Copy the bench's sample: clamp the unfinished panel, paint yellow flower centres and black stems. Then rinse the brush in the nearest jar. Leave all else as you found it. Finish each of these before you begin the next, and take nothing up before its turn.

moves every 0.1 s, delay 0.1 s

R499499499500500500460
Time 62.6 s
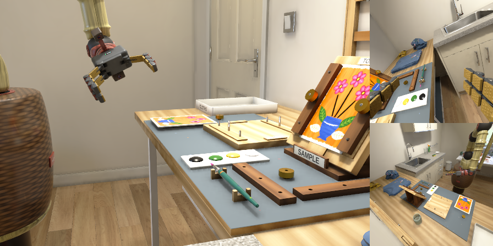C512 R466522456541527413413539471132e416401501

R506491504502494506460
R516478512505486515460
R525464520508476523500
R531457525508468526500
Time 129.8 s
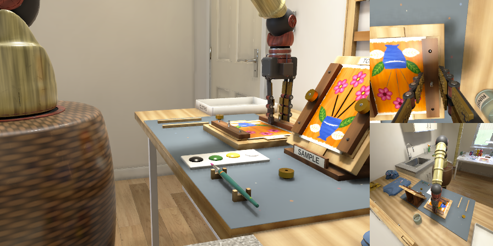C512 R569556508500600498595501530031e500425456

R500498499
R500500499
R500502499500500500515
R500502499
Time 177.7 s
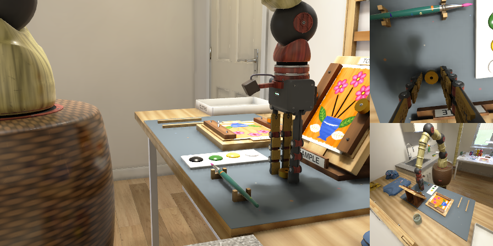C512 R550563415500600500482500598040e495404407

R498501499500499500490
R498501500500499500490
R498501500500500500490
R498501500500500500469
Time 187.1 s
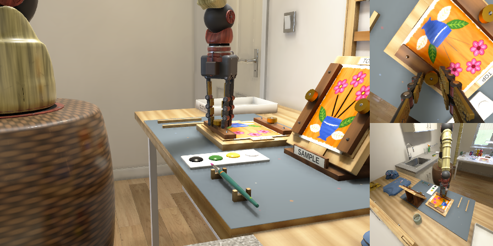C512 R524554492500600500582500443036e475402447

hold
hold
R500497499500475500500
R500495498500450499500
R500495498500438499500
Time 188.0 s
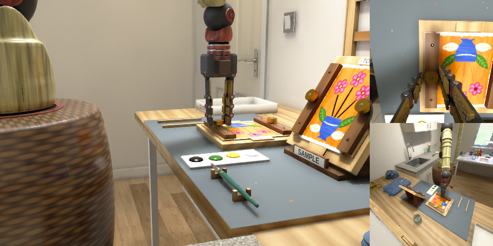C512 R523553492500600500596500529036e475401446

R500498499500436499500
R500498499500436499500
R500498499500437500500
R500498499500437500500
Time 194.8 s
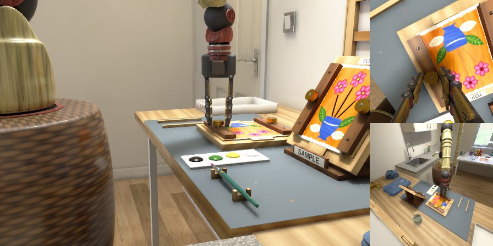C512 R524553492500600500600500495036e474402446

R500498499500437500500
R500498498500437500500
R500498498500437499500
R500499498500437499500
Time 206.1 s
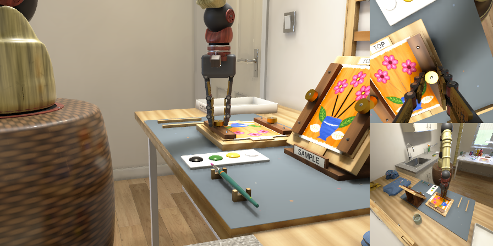C512 R524553492500600500403500526027e474403445

R499498498501559501500
R499498498501559501500
R499498498501558501500
R499498499501558501500
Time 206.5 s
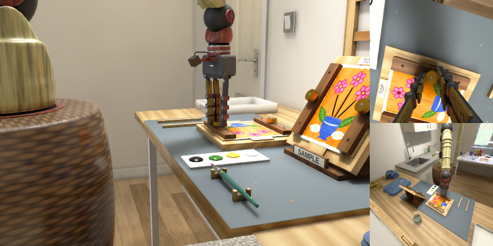C512 R524553492500600500455500589027e474403445

R499498499501559501500
R499498499501559500500
R499498499501559500500
R499498499501559500500
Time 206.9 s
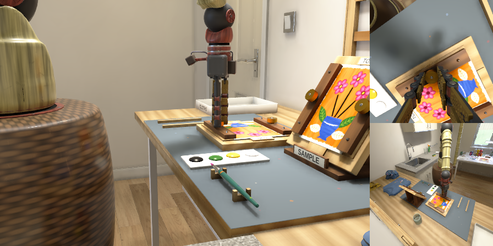C512 R524553492500600500535500594027e474403445

R499498499501559500500
R499498499501559500500
R499498499501559500500
R499498500501559500500
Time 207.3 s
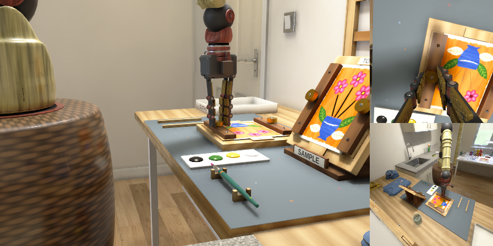C512 R523553492500600499593500537027e474403445

R499498500501559500500
R500498500501555501510
R500498500501537500509
R500498499501518500500
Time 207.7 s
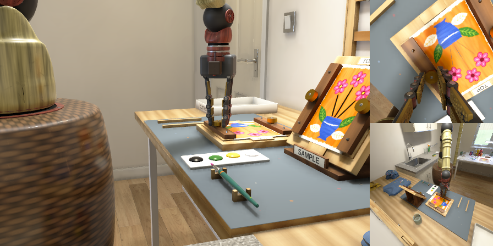C512 R523553492500600499594500466027e474403446

Re505501505
hold
hold
R500498499500500500500
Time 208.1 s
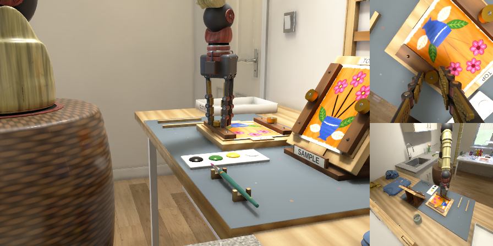C512 R523553492500600500582500443036e474402446

hold
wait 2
R499499498500475500500
R499499498500451500500
R499498498500438499500
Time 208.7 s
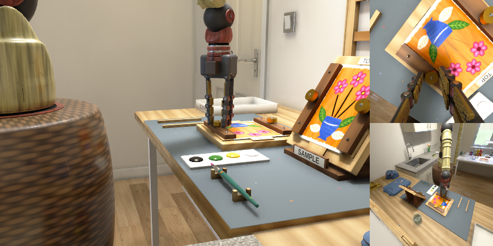C512 R523553492500600500588500453036e474402446

R500498498500437499500
R500498498500437500500
R500498499500438500500
R500498499500438500500
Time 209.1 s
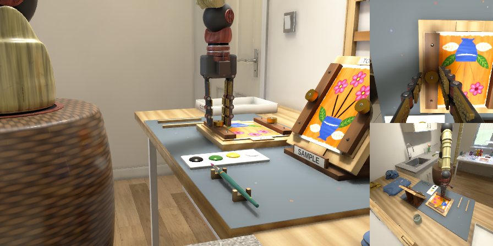C512 R523553492500600500596500528036e474402446

R500498498500437499500
R500499498500437499500
R500498499500437499500
R500499499500437500500
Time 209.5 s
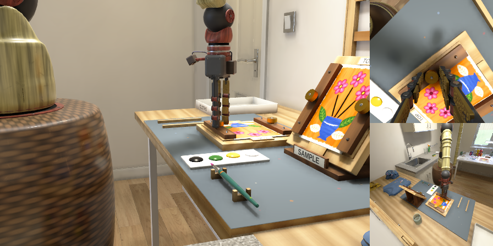C512 R523553492500600500529500596036e474402445

R501498499500437500500
R501499499499437499500
R500498499500437499500
R499498499500438499500
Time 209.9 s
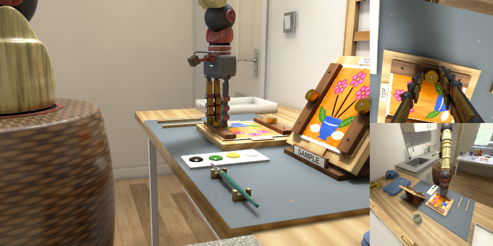C512 R524553492500600500443500582036e474403445

R500498499500438499500
R500498499500437499500
R499499499500437500500
R499498499499437500500
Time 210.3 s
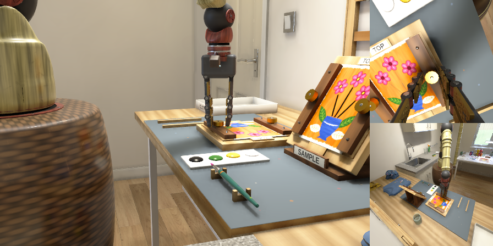C512 R524553492500600500400500508036e474403445

R499499499499441499464
R500498499500460499500
R499498499501482500500
R500498499501495500500
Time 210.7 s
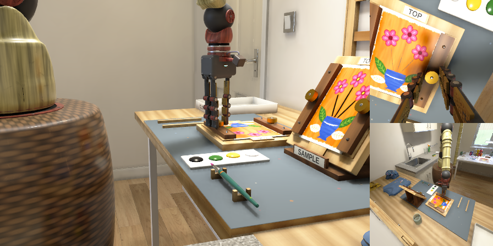C512 R524553492500600500423500436036e474403446

R500499499500499500500
R500499499
hold
hold
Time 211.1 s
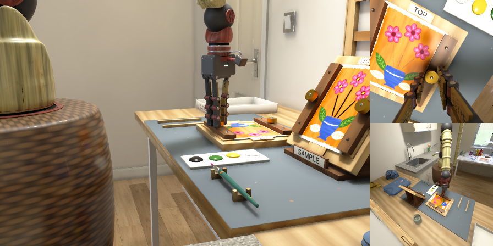C512 R523553492500600500426500433028e474403446

hold
R500499499500522500500
R500499498500544500500
R500499498501555500500
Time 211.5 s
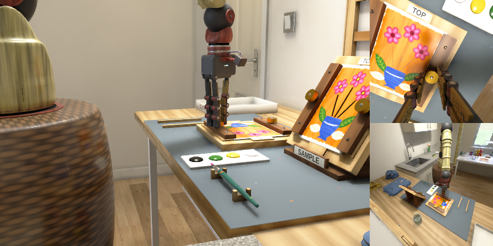C512 R523553492500600500425500434027e474403446

R500499498501556501500
R500499498501556501500
R499499498500556501500
R499499498500556501500
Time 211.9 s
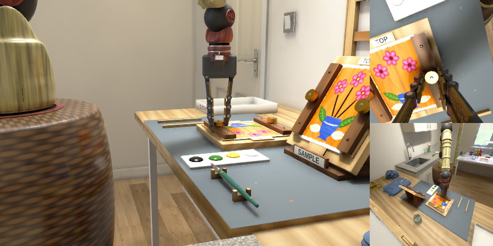C512 R524553492500600500401500515027e474403445

R499499498500557501500
R499499498500557501500
R499499498501556501500
R499498499501556500500
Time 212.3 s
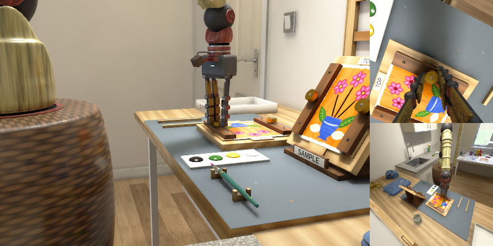C512 R524553492500600500442500581027e474403446

R499498499500557500500
R500498499500557500500
R501498499501554500500
R501498498501537500500
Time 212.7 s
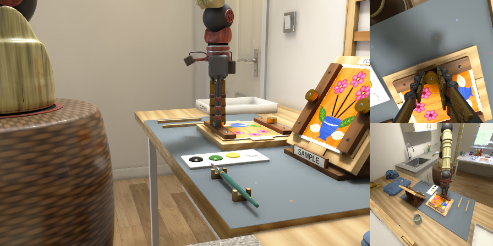C512 R523553492500600499507501600027e474403446

R501498498501519500500
R500498498500507500500
hold
hold
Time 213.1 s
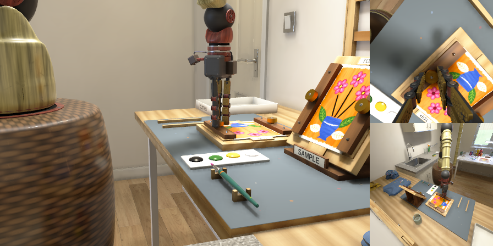C512 R524553492500600500549500587028e474403445

R499498499500515500500
R499498499500530500500
R499498500501538500500
R499498499501536500500
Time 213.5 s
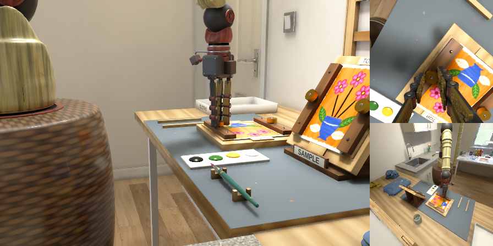C512 R523553492500600499560500580028e474403446

R500498499501524500500
hold
hold
R500499497500501500500
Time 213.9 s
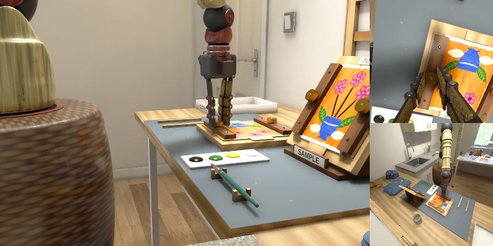C512 R523553493500600500587500550027e474403445

R500499497500503500500
R499499497500516500500
R499499498500530500500
R499499497500538500500
